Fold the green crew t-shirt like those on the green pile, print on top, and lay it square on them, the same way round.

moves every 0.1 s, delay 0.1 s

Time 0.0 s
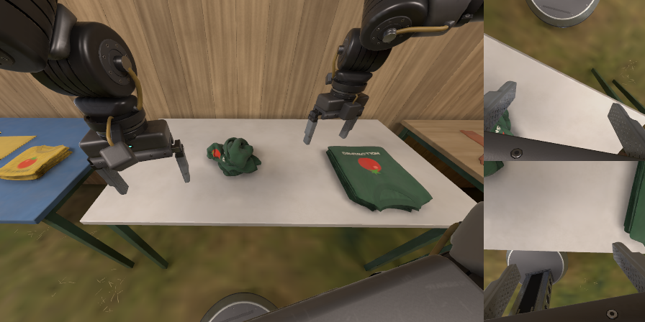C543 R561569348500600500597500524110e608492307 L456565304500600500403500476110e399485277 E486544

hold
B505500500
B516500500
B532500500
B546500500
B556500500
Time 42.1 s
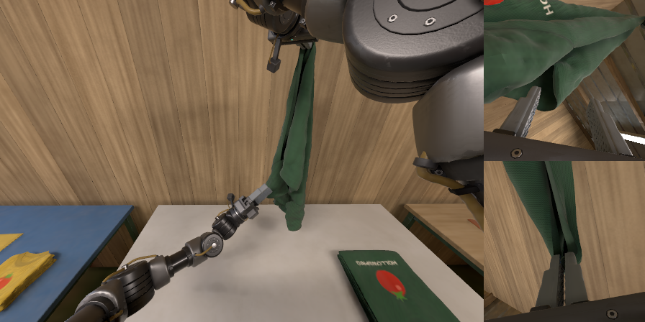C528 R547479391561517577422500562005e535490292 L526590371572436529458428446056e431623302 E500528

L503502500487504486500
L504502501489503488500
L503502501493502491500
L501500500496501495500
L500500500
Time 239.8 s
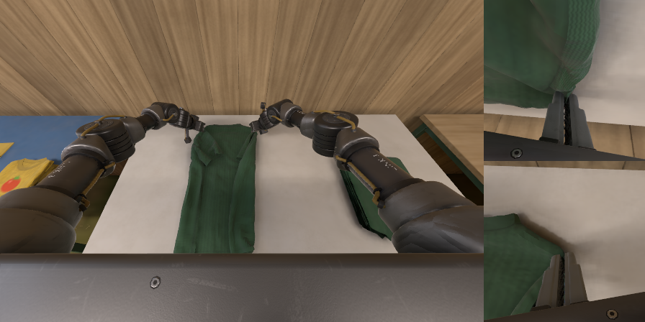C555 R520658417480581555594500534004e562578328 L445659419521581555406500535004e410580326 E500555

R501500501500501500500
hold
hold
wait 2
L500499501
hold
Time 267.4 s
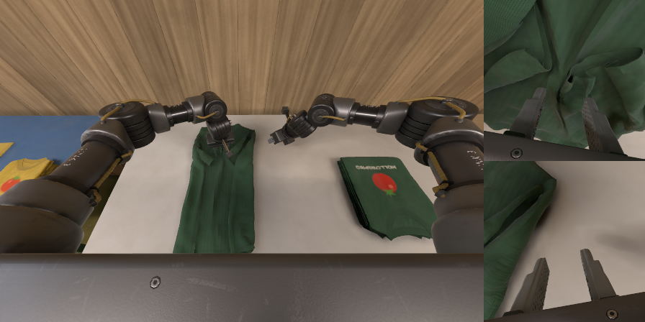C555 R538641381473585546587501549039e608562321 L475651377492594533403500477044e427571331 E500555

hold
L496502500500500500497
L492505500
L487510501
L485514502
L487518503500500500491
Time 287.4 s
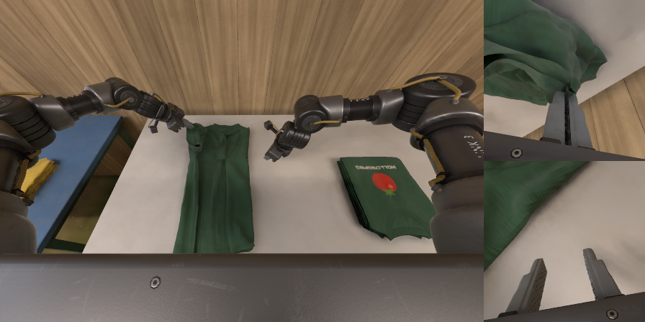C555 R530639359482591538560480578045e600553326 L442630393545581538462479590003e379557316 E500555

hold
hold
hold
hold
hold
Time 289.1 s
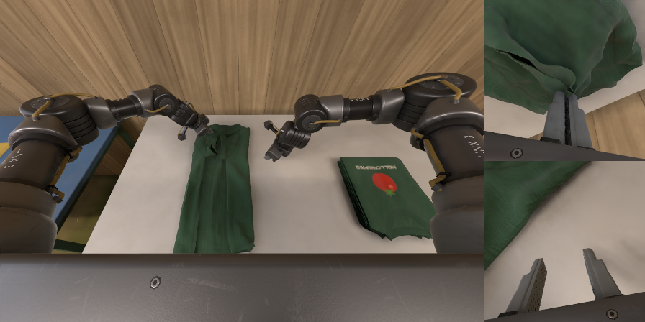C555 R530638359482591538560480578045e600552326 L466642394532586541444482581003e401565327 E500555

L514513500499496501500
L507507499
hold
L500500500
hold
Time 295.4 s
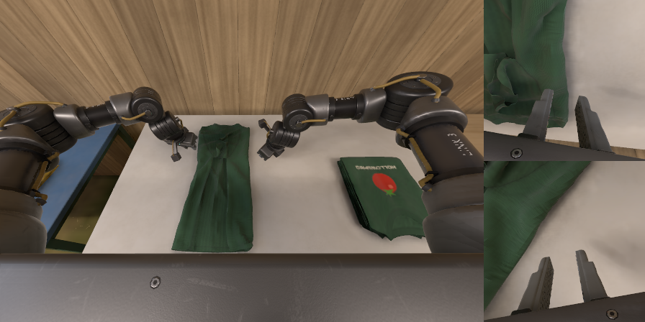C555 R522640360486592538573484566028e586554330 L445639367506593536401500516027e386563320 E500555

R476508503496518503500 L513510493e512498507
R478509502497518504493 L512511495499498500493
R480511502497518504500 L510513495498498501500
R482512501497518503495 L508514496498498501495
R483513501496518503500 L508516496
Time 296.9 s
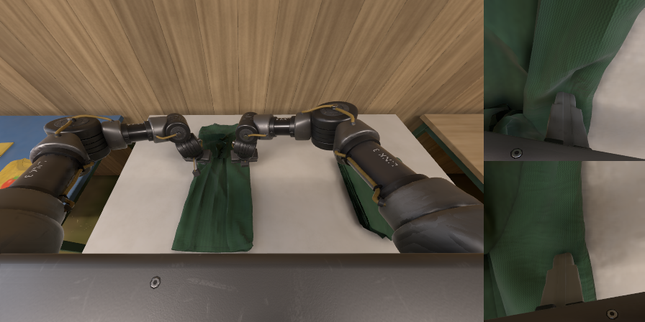C555 R502662362497595531600500508000e559572330 L454662363503595531400500509000e398575323 E500555

hold
hold
R501501500 L498503499
R503501500 L496503499
R505501500 L494503499
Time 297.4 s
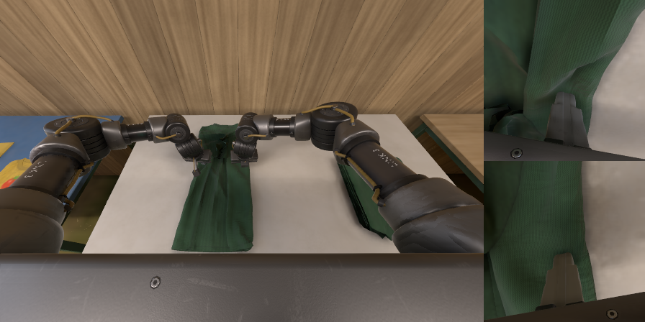C555 R502662362497595531600500508000e559572330 L454662363503595531400500510000e397575323 E500555

R506501500 L492503499
R506501500 L492503499
R506501501 L491503499
R506501501 L491503499e494496498
R506501501 L491503498e494498497
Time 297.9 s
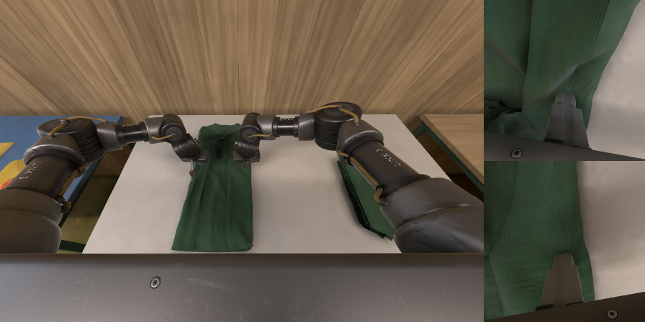C555 R505662362497595531600500508000e562572330 L450662363503595531400500510000e394575322 E500555

R506501500 L492503499e495500497
R505501500 L494502499e496500498
hold
hold
hold
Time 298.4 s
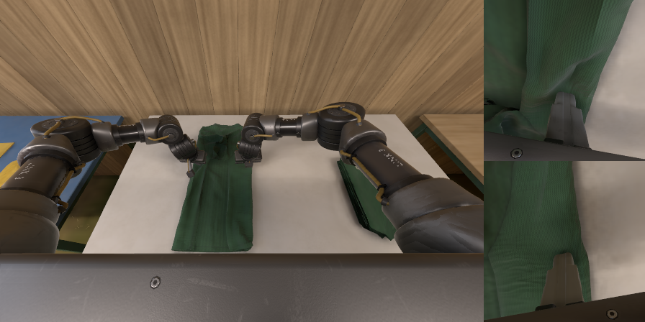C555 R506662362497595531600501508000e563572330 L448662362503595531400500510000e392574321 E500555

hold
R502492498500498499500 L498493497500502500500
R503481494500494499510 L497483493500506501510
R502472489500487498506e511477505 L497473488500513502506
R503470483499479497508e513473505 L497469483499520503508
R504472481499474496500 L495472481498526504500
R505478481498471496508 L494478481498529504500
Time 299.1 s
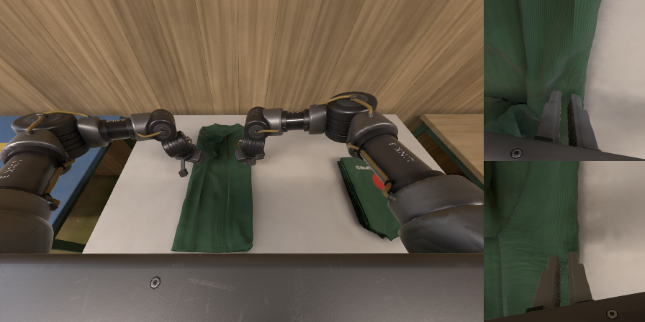C555 R507651357494595529596497529002e569562332 L447652357507595530405497530004e386566319 E500555

R505482481498470496500 L493482481498530504505
R505484481498470496504 L492484481498530504510
R505485480498470496500 L491485480498530504500
R505486480498470496504e511483500 L490486480498530504504e485486491
R505488479498470496500 L491488479498530504500e487486492
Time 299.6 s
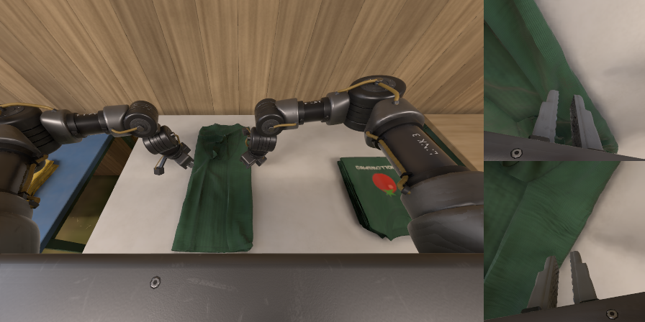C555 R510643347487597521568493573020e576555332 L443643347513597522433493574020e377560314 E500555

R505490479498470496504 L491490479498530504504e490487493
R506492478497470496500 L492492478498530504500
R505493478498470496505 L493493477498530504504
R504495476498470496500 L494496475498530505500
R503496475498470496503 L495497475498530504503
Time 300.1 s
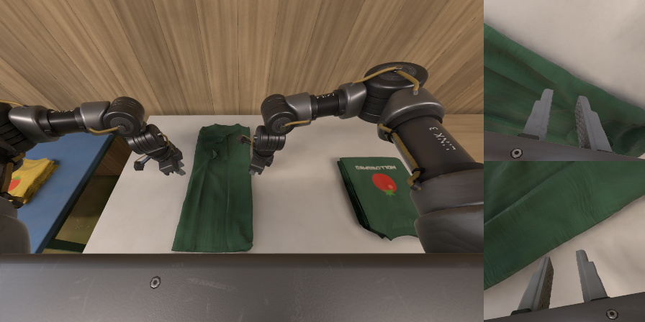C555 R512638336485598511522493597029e579549331 L439639336515598511479492598028e373555311 E500555

R502498474497470498500 L497498475498530503500
R501499473497470499500 L499500474497530501500
R500501471496471501500 L501501471496530499500
R499501470496471502504e500500500 L501502469495529498504e495499496
R498503468495470502500e498502501 L500502468495529498500
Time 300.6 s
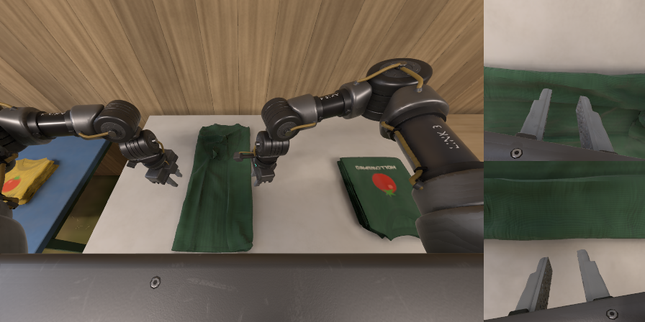C555 R513638322485599498470497595036e580549331 L438638323515599498531497595035e370555310 E500555

R498503466495470502500e495503501 L501503467495530498500
R498505465495470503500e494507501 L501505465495530498500e502499502
R498506464495470503503 L501507464496530497504e506496505
R498507463495470503500 L501507463496530497500
R498509461495470502500 L501508462495530498500
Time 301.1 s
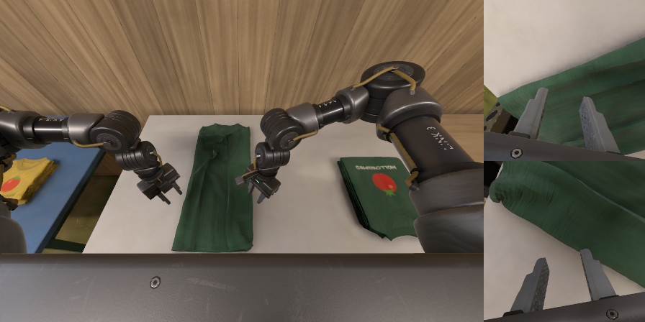C555 R511640305486597482426502568039e576552332 L438641306514598483574501567039e372554311 E500555

R497509461496470502500 L501509461495530498500
R496511460496470502504 L502512460495530498504
R496513459495470503500 L503513459495530498500e522508517
R496513460495471503500 L503513459495529498500e527509519
R497511466496477502500 L503511467497524498500e524512515
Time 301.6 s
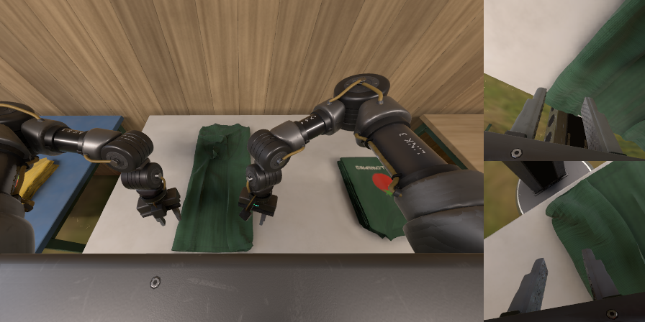C555 R509645285494595469402501521043e563560332 L439646286505595470598501521043e381559317 E500555

R498510475497483501500 L503510475497517498500e517515509
R498509485499491501500 L501510485498509499500e510513504
R499511493 L500512493
R500516496500500500500 L500516496
R500520496 L501520496500500500500
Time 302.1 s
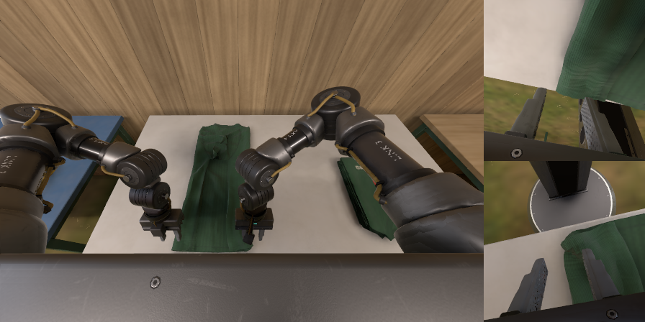C555 R508651276500594466400500501043e556566331 L439652276500594466600500500043e386567319 E500555

R500522495500500500500 L501522495
R500521495 L500521496
R499518496 L500518496
R500513497 L501513497
R500507499 L501507499
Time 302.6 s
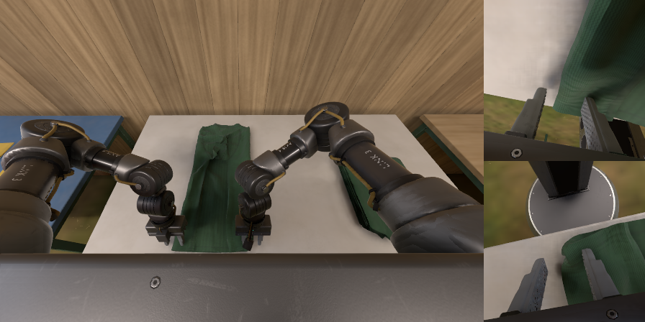C555 R508661274500594465400500501043e556574329 L439662274500594466600500499043e387575317 E500555

hold
R500501500 L500503499
hold
hold
R499501500500500500491 L501503500500500501490
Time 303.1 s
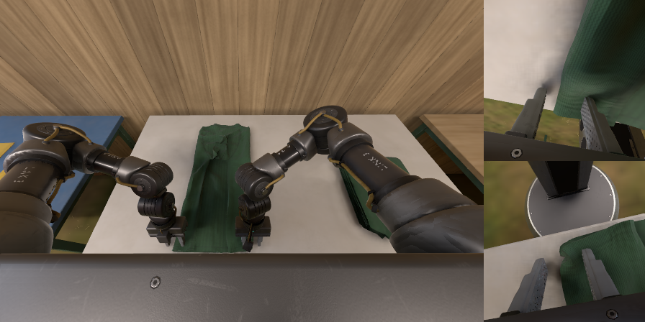C555 R508662274499594466400500501043e556575329 L439662274501594466600499499043e386576317 E500555

R498501500500500500480 L501503500500500501479
L502503500
R498501500500500499469 L500503500500500501484
R498501500 L500503500
R498501500500500499493 L500503500500500501494
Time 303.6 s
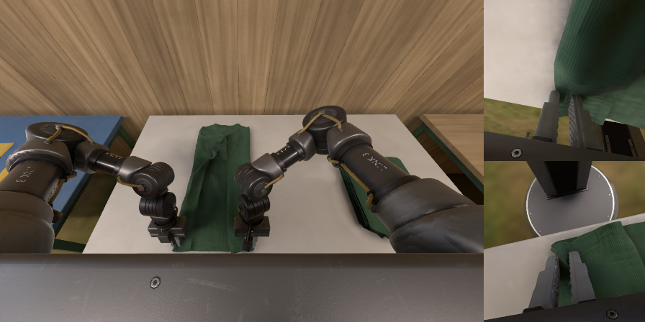C555 R507662274500594466400500501012e555575329 L440662274500594466600499499013e387576317 E500555

R498501500500500500494 L500503500500500501494
Re497498500 L501503500
hold
hold
hold
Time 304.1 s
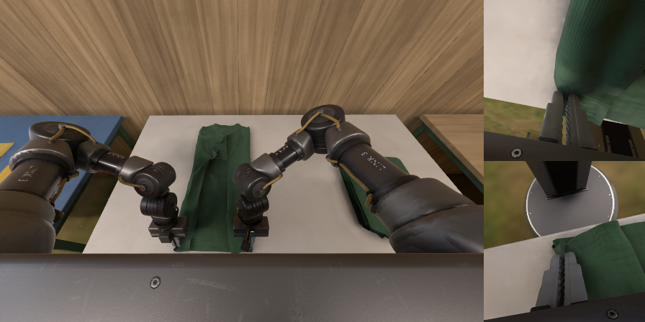C555 R507662274499594466400500501004e554574329 L441662274500594466600500499006e388576318 E500555

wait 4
R500499501499504500500 L500501501499496500500
R500497502498508500500 L500499502499492499500
R500494505497513501500 L500497505498487499500
R500492507497516501500 L501493507497483499500
R500491508497518501500 L501491508496481499495
R500490508497519501500 L501490508497481498500
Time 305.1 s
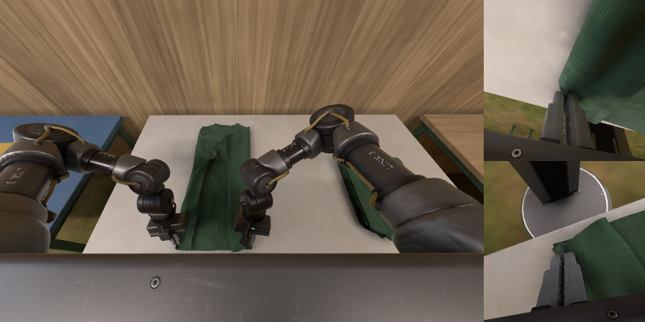C555 R507659276490592463403499523003e563574329 L441660276509592463598499522002e380573313 E500555

R500490509497519501500 L500490509497482498500
R500490509496518501500 L500489509497482498500
R500489510496518502500 L500488510496481499500e480488486
R501489511496519502500 L500488511496481499500e481487486
R501488512497519501500 L500488512497481499500
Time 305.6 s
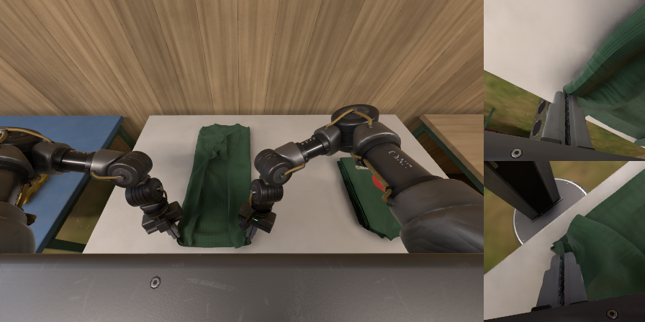C555 R507654280478590462413499550003e578573328 L441655281522590463587499549002e369567306 E500555

R501488512497518501500 L500488512497482498500
R500487512496518503500 L500488512496482496500
R500487513495517506500e535498492 L500487513495483494500
R501487514495517507500 L501486514495483493500
R501486515496516508500 L501486515496483492500
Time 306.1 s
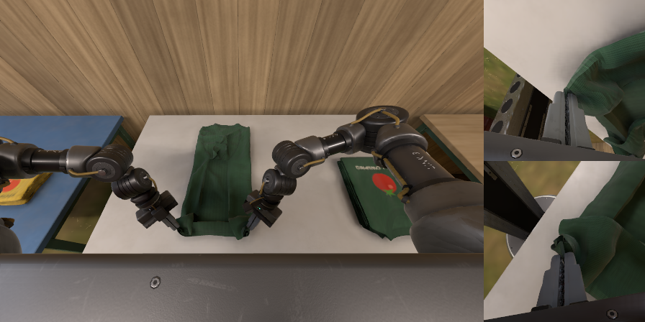C555 R507648287461586466433499574003e593572325 L441648287539586466568499573002e359563296 E500555

R501485515496517508500 L500486515496483492500
R501485516495516509500 L499485516496484491500
R501484517495516509500 L499484517495484491500
R501484519495516508500 L500483518495484491500
R501483520495517508500 L501482519495483492500
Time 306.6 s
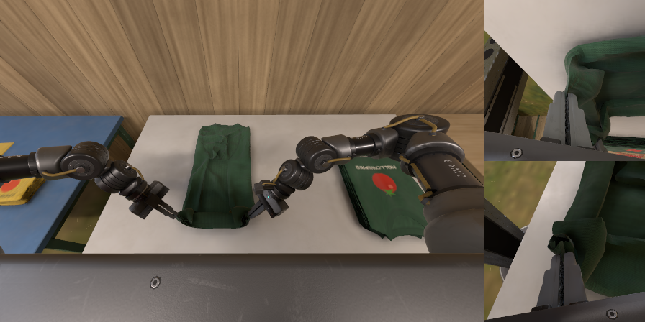C555 R507640295441576474457498590003e610573317 L441641295559576473544497590002e351561284 E500555

R500482520495516508500 L500482520496484492500
R500480521496515508500 L501480522496485493500
R500477524497513507500 L501478524497487493500
R500477526498509505500 L501476526498491495500
R500475528499507504500e507483500 L500475528499493496500e500489500
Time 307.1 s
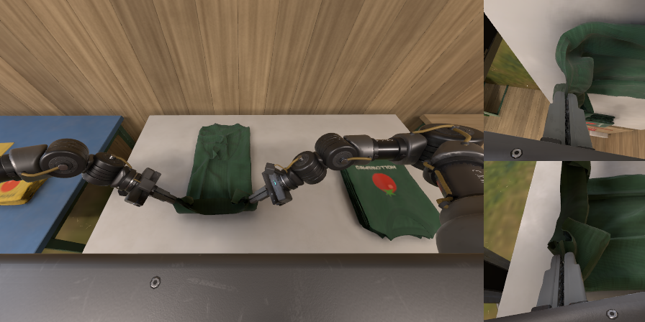C555 R508630306426566486481500598003e620572311 L441631306573566485520499598002e347559277 E500555

R501474528500505503500 L500474528500495497500
R501473528500505503500 L500474528500495497500
R500473528500504503500 L501473528500495497500
R500474528500504502500 L501473528500495497500
R500474528500504502500 L501473528500496497500
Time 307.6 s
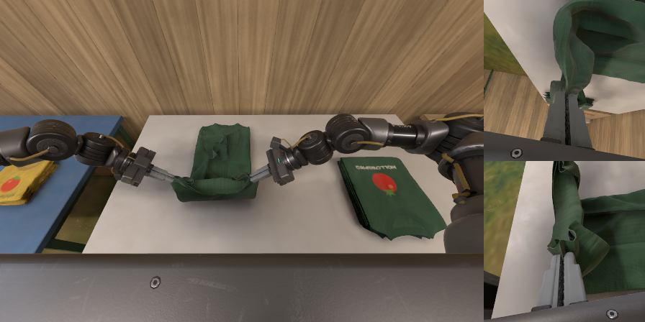C555 R508617320422562492489500599003e622563311 L442617320578562492511499599002e348554279 E500555

R500473529500505502500 L500474528500496498500
R500474528500504503500 L500474527500496498500
R501474528500504503500 L501473527500496498500
R501474528500504502500 L501473528500496498500
R500474527500504502500 L500474527500496498500
